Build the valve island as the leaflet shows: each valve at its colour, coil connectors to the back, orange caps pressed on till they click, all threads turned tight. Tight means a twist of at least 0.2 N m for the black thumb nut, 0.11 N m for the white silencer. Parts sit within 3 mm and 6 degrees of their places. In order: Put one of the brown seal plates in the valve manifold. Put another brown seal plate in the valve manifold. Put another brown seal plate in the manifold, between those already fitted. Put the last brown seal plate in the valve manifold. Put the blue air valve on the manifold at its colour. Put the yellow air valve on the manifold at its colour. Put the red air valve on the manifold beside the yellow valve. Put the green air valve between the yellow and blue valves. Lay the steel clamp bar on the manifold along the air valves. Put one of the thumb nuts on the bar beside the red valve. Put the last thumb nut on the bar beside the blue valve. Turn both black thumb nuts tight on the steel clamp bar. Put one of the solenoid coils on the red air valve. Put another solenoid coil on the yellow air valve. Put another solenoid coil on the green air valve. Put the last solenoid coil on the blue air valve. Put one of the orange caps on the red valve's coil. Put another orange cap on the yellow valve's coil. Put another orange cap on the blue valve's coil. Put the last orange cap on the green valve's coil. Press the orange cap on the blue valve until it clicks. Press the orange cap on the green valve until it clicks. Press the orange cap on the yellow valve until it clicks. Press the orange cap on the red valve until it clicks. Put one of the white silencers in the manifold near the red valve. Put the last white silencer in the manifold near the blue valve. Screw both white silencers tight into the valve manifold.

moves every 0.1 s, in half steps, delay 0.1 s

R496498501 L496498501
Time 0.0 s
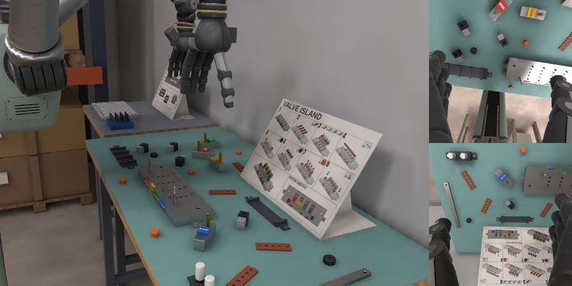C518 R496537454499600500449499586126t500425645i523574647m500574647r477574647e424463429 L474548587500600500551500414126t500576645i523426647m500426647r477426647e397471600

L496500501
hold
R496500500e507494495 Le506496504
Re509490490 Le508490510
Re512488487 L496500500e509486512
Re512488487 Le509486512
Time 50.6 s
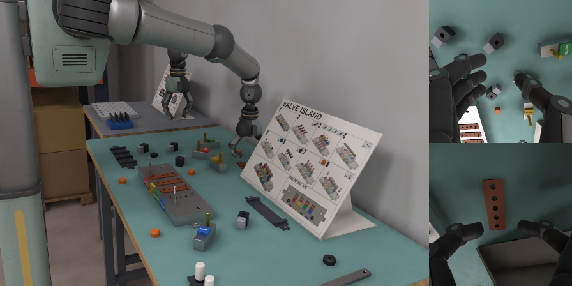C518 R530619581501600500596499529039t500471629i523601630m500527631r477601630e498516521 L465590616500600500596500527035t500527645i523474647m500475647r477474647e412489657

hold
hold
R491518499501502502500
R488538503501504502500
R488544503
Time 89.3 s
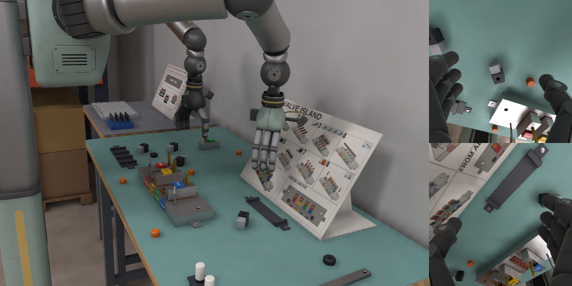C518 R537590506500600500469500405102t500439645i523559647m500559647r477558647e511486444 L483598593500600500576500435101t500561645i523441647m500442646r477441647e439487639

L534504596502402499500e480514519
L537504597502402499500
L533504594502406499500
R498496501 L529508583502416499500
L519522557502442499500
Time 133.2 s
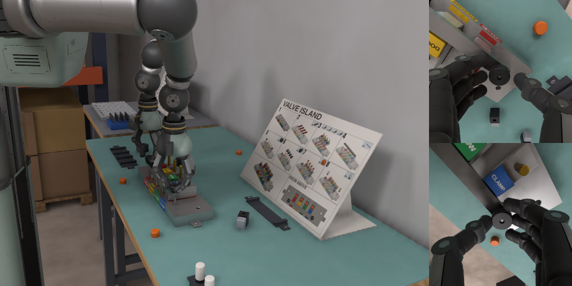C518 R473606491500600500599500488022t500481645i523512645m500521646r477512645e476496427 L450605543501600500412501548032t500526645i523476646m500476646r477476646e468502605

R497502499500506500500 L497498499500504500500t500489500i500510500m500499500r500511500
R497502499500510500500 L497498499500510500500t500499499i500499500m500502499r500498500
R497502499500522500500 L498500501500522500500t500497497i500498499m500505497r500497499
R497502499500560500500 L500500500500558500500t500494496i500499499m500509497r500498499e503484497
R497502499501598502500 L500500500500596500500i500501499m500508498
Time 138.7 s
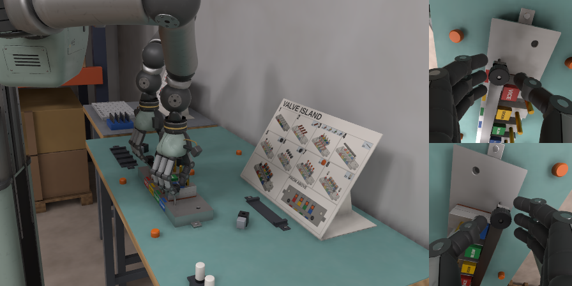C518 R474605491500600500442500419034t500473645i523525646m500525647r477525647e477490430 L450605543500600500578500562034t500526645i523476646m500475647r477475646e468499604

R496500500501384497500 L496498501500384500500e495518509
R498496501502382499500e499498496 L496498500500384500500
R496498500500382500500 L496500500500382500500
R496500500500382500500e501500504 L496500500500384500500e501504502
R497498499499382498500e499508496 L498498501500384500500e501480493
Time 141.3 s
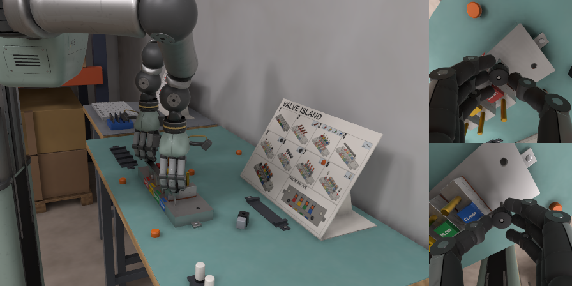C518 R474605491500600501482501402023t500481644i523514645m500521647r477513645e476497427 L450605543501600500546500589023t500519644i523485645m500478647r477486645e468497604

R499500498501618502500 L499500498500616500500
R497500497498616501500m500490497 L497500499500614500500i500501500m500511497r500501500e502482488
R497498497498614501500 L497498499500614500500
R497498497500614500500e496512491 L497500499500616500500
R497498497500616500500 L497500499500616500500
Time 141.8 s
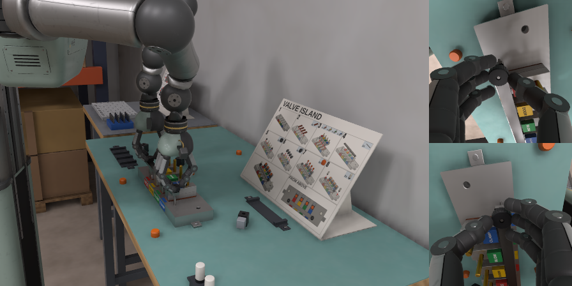C518 R474605491500600500404500472023t500481644i523513645m500521647r477513645e475502424 L450605542500600500600500500022t500518644i523486645m500478647r477487645e469492600

R497500497500616500500t500509497 L497500499500616500500e501482482
R497500497500614500500r500499500e499502498 L496500500500614500500
R495498498500618500500m500489497e502492506 L496500500500616500500
R495498498500616500500 L496500501500616500500
R496498500501614502500e497510499 L496500501500616500500
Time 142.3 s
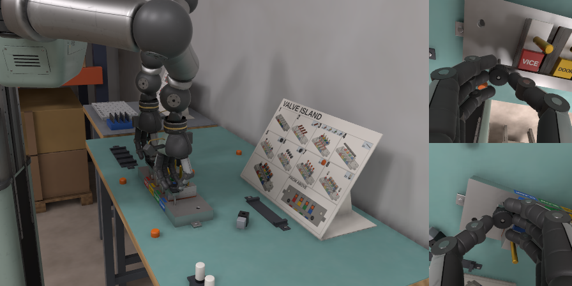C518 R474605490501600500431500573022t500482644i523513645m500522647r477512645e475503423 L450605542500600500546500411022t500518644i523486645m500478647r477487645e470486595

R496498500501616502500e501492504 L496500501500614500500e500496500
R496498500500616500500e504488505 L496500501500614500500e500504506
R496498501500614500500 L497500503500614500500
R496498501500614500500i500499500m500486496 L499500503500614500500e500500504
R496498501500614500500e501494504 L499500503500616500500e499506513
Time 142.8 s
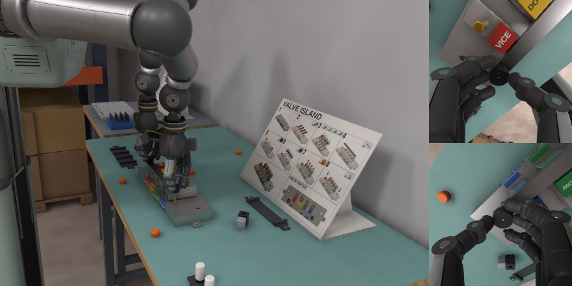C518 R474605490500600500533500594022t500483644i523513645m500523648r477512645e474504423 L449605542501600500442500418022t500518644i523486645m500479647r477487645e470484593

R496500501500614500500e504486505 L499500503500614500500
R498498501500606500500 L499500503500606500500
R498498501500568500500 L499500503500568500500
R499498498500526500500 L500500500500524500500
hold
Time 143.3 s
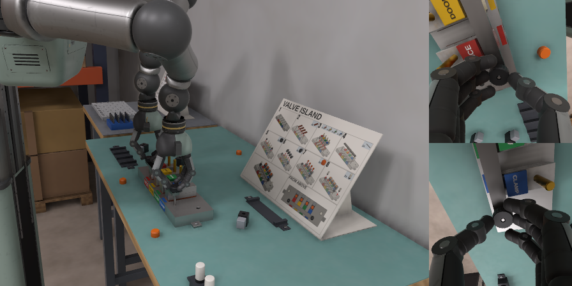C518 R473605491500600500596500529022t500483644i523513645m500523648r477512645e474504423 L449605542501600500400501499022t500519645i523486645m500479647r477487645e470483593

hold
R499498498500496500500t500505498m500490497 L500500500500498500500t500493498i500501500m500508498r500501500
R499498498500488500500t500502499m500496499 L500500500500488500500t500498499i500501500m500503499r500501500
R499498498499448498500t500499500m500501500 L500500500500448500500t500501500i500499500m500499500r500499500
R499498498499404498500i500501500r500501500e504484505 L499500498500406500500
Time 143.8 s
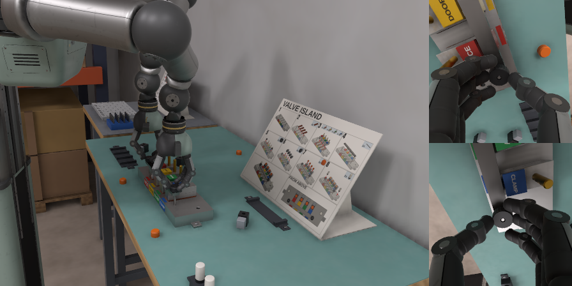C518 R473605491500600501595500530023t500482644i523513645m500523648r477512645e474504423 L449605542500600500400500497023t500519645i523487645m500479647r477488645e470483593

R500498500500384500500t500499500i500502500m500501500r500502500 L499500498500386500500i500498500m500499500r500498500
R499498503500384500500t500499500e504482511 L498498501500384500500t500501500i500498500m500499500r500498500
R499498503500384500500t500497500i500504500m500502500r500504500 L497498499499384498500t500502500i500496500m500497500r500496500
R499500503500382500500t500493500i500508501m500504499r500509501 L499500498501382497500t500506500i500492501m500495500r500492501
R500500500499382498500t500492501i500508502m500503499r500509502e506480510 L500500500500382500500i500492501r500492501e498520512
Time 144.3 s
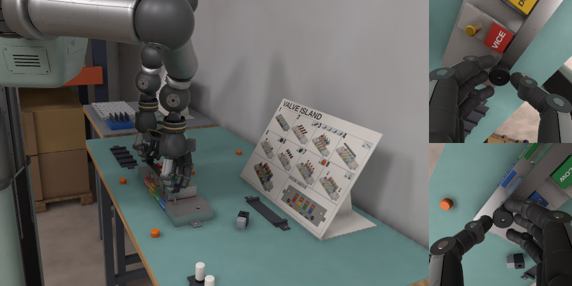C518 R474605490500600500525500597027t500480644i523515645m500525648r477514645e475500424 L450605542500600500449500414028t500522645i523484645m500476647r477485645e469489597

R500498500499382498500t500495501i500507502m500500499r500507502 L500498500500382500500i500494501m500499499r500493501
R499498503500382500500m500498500r500504501 L498498501500384500500i500496501m500501500
R499498503500382500500i500503500r500503500e504482511 L499500503500384500500m500502500r500497501e496520512
R499498503500382500500m500498500r500502500 L499500503499382498500
R499498503500384500500i500501500 L499498503502382499500
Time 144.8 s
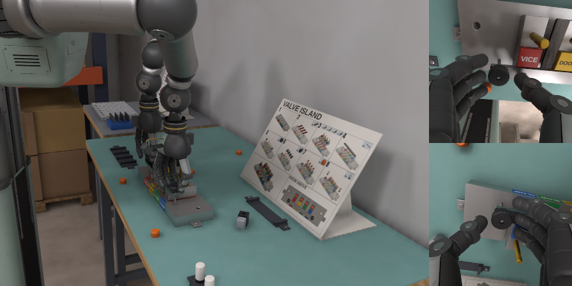C518 R474605490500600500424500565035t500474645i523524647m500526647r477524646e476495427 L450605542500600500555500416035t500527645i523476647m500474647r477476646e469494601

R499498503499382498500e505482517 L498498501500382500500e500516511
R499498503499384498500 L498500501500384500500
R497498503500382500500 L496500501500384500500
R496498501500382500500e500502500 L497500503502382499500
R496498501500382500500 L496498501501382497500
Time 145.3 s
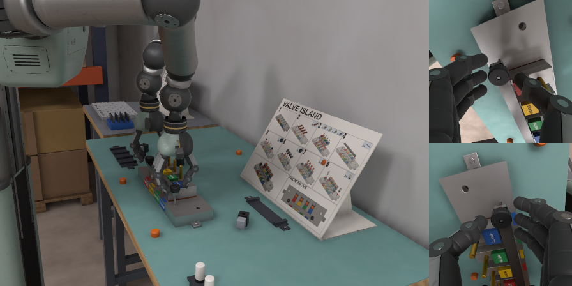C518 R474605491500600500408500460034t500474645i523525647m500525647r477525646e477490431 L450605542500600500599500512034t500527645i523475647m500475647r477475647e468499604

R496500500500384500500 L496498500499384498500e497510510
R496498501501384497500e499504498 L496498501500384500500
R496498501499384498500 L498498501500384500500
R496500500500384500500e500504500 L496500500500384500500e500502504
R497498499500382500500e499506496 L496500501500384500500e501490497
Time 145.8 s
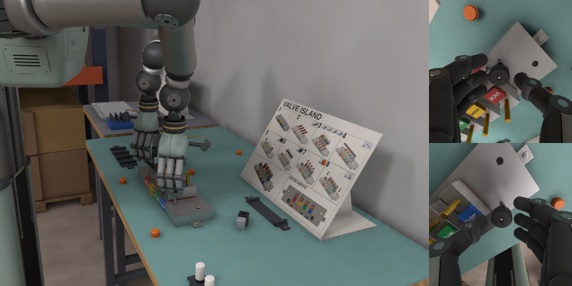C518 R474605491500600500495500400034t500474645i523525647m500525647r477525646e477490431 L450605542500600500533500594034t500527645i523475647m500475647r477475647e467504606

R495498498500384500500 L496498501500384500500
R496498500500382500500 L496498500500382500500e497512508
R498498501499382498500 L496500500500382500500
R498498501499392498500 L497500499499392498500
R497498499500432500500 L497498499499432498500
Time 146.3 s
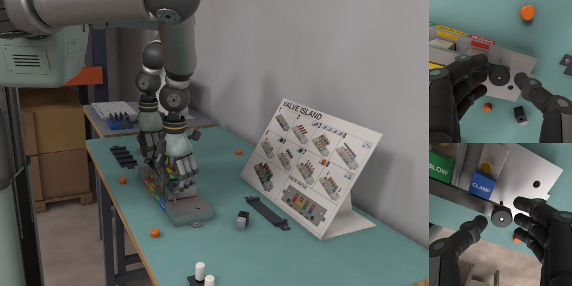C518 R473605491500600500588500452034t500474645i523525647m500525647r477525646e478488432 L450605542500600500430500571034t500527645i523475647m500475647r477475647e467505607

hold
hold
R498500501500500500500 L498500501500500500500
L498500501
Rt500502500i500498500m500497500r500499500 Lt500498500i500502500m500503500r500502500
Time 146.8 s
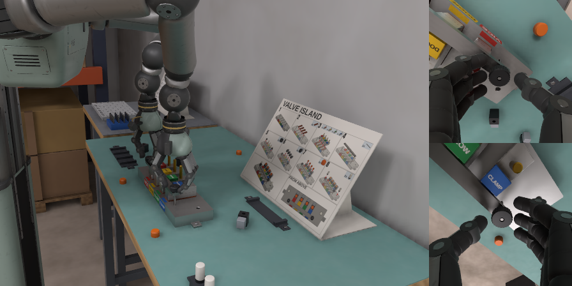C518 R473605491500600500598500480034t500474645i523525647m500525647r477525646e478487432 L450605542500600500412501547034t500527645i523475647m500475647r477475647e466507607

Rt500506500i500495500m500494500r500495500 Lt500495500i500505500m500506500r500505500
R498498501500502500500t500509500i500492500m500491500r500492500 L497498499500502500500t500491500i500509500m500509500r500509500
R497498499500504500500t500511500i500490500m500496500r500489500 Lt500489500i500511500r500511500
R496498500500504500500t500501500i500501500m500498499r500501500 L498498501500504500500t500499500i500500499m500502499r500500499
R496498500500510500500t500503498i500501499m500495498r500502499 L496498501500510500500t500497498i500499499m500504498r500499499
